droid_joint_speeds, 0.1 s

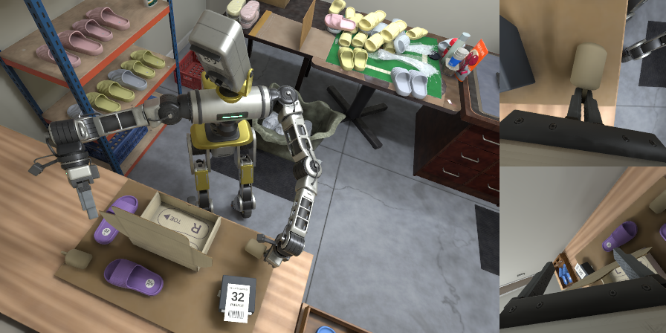R joints 21 80 24 107 86 -90 -101, 429 -455 1178, 72 9 -68, -60 -40 -69, 110. L joints 73 8 -68 43 -102 93 -102, 554 69 855, -17 -18 -97, -72 69 0, 7. Torso joints 395. Base. Camera 829 -189 1912, -53 22 -82, 22 97 11

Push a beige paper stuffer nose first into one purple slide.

[-0.03, -0.11, -0.10, -0.35, 0.03, 0.05, 0.71, 0.00, 0.02, 0.02, 0.01, 0.05, 0.00, 0.01, 0.13, 1.00, 0.000, 0.000, 0.000, 0.00]
